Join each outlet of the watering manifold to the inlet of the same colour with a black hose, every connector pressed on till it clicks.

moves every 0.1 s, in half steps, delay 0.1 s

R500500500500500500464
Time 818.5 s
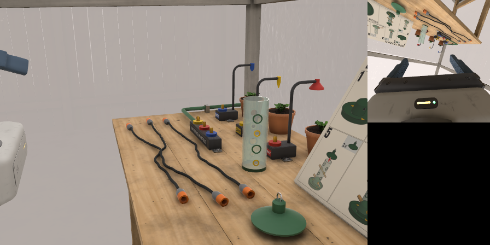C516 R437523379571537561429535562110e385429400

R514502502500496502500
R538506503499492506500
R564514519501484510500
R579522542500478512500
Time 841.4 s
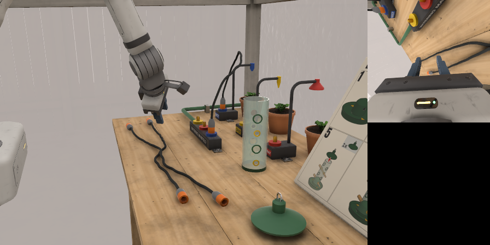C516 R481571509509574566472566430040e436446450

R465502546511526550500
R463502545509526552500
R459502545507524551500
R456504542503524553500
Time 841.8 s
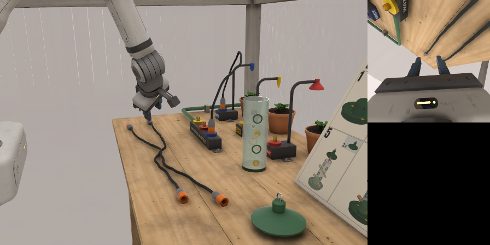C516 R473571519495569572436553444040e438449455

R454504542501524553500
R448506537501522553500
R441510530499520552500
R447516521498516544500
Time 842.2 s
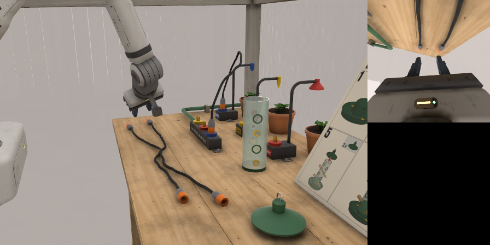C516 R463573528481564574412523458040e439453461

R456526514498510528500
R473524508498504514500
R487510504499502506500
hold
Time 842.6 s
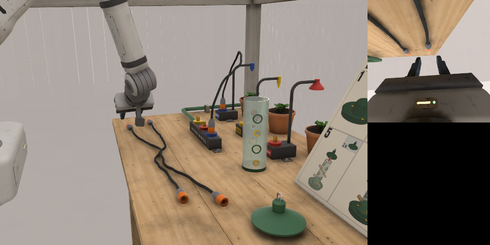C516 R453578531472560575406500465040e440457466

hold
hold
R499512506500500500494
R498524512
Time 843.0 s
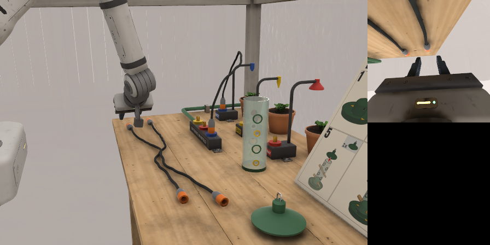C516 R453578532472560575406500465040e441458467

R498534512
R497534508
R497528506
R497520504
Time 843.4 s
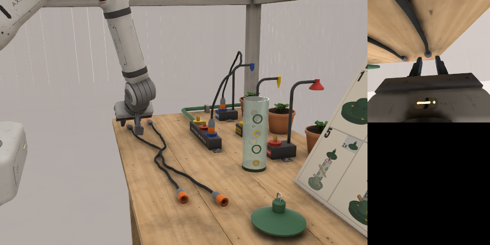C516 R453585533472560575406500465034e443462470

R500512502
hold
hold
hold
R500498500500500500466
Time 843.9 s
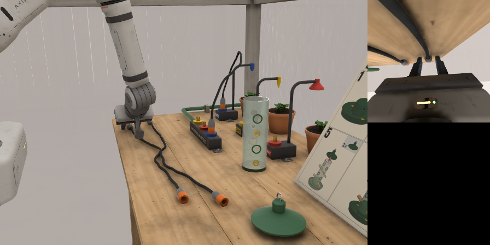C516 R453587534472560575406500465034e444464471

hold
hold
hold
hold
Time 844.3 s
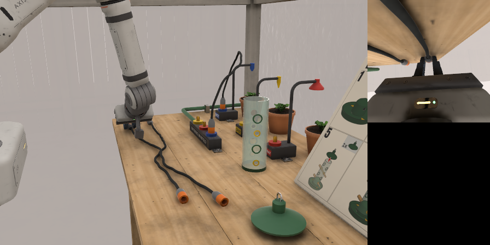C516 R453587534472560575406500465018e444464471

hold
R504494499498496500500
R515480496494490499500
R525474491486480498500
R534478489476466497500
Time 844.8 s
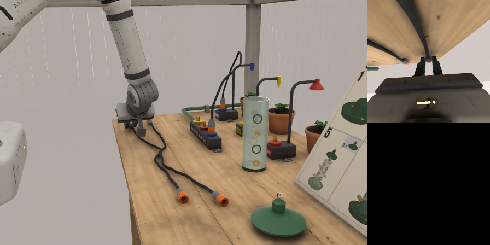C516 R454585534470561573407499462017e444463470

R540484488469458492500
R543486484465456487500
R541486482464458481500
R543488480463460475500
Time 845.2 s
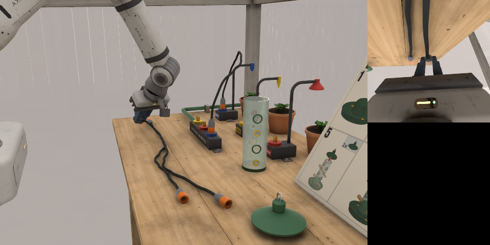C516 R462581531457576548421494438017e443462470

R543488482466460471500
R543488482468460467500
R545488482473462464500
R545486482477462460500
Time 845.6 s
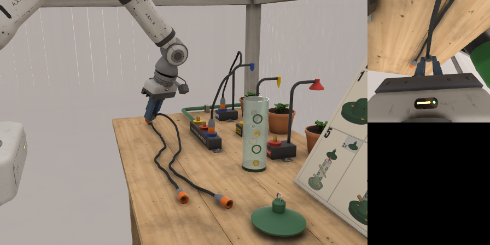C516 R471578527466593514441491420017e439462474

R545484482480462457500
R547482484484462455500
R546482486488462456500
R546482486492462456500
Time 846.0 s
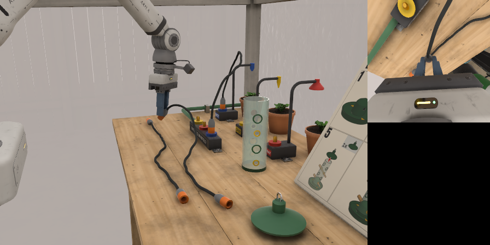C516 R482575524495600495463493407017e433458476

R546480488496460457500
R548478489500458458500
R550478491502456458500
R550478491503456462500
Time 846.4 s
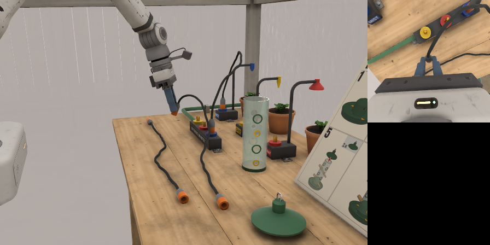C516 R492570521529596496490498400017e428453474

R547482495505456466500
R547488497506458473500
R543496498505462479500
R536508499502474486500
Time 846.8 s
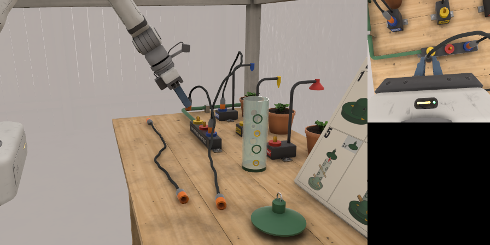C516 R503567520551585513523501403017e427449469

R528514502501484492500
R518508503
hold
R500498500
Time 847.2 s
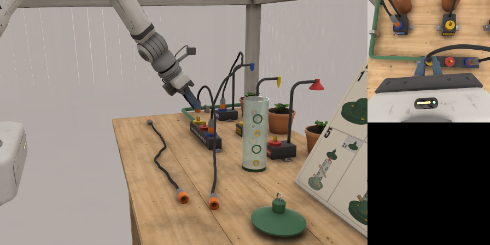C516 R509569521555581521536500407017e431451468

R500500500
hold
R500502498
R500508498
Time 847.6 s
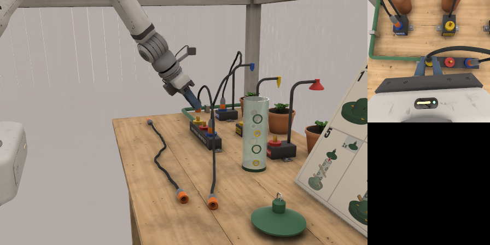C516 R509569520555581521536500407017e431451468

R501514496
R501518496
R500520498
R500524500
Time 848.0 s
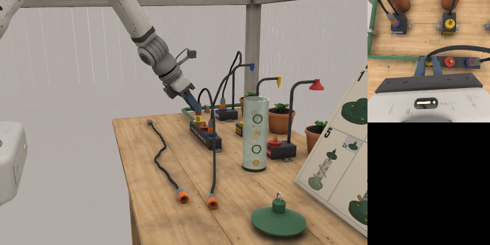C516 R509571520555581521536500407017e433453469

R500524500
R500528500
R500536500
R500540500
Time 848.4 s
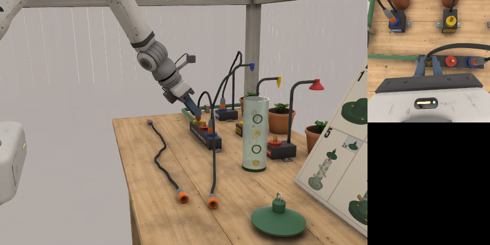C516 R509574520556580522536500407017e434455471

R500546500
R502548500
R502542500
R502528500
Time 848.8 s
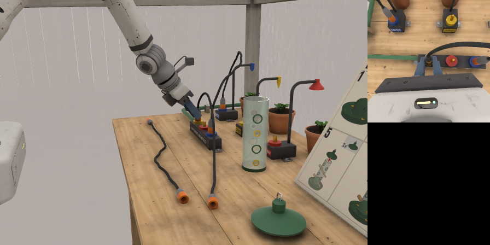C516 R509576520558579522535500406017e435456471

R502516500
R502508500
R502500500
R502498500
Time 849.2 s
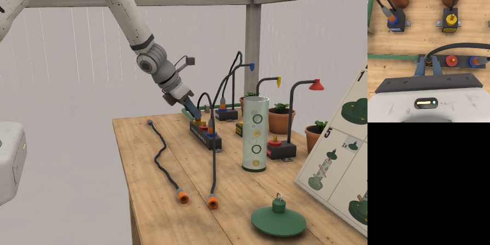C516 R509576520556580521536500407017e434455471

hold
hold
R502498500500500500523
hold
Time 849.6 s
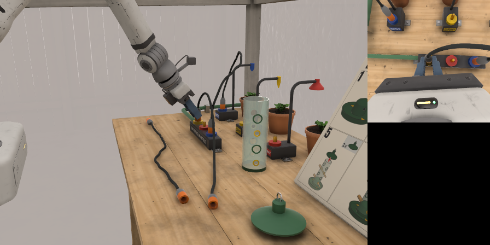C516 R509576520555581521536500407017e434455471

hold
hold
hold
hold
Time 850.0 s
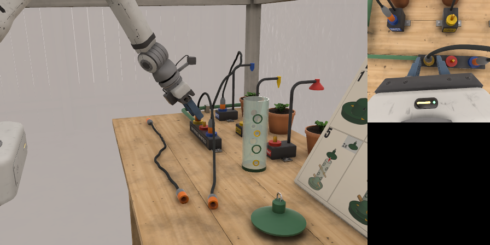C516 R509576520555581521536500407040e434455471

R494496497
R479484491
R465472477496498499500
R466472441483492494500
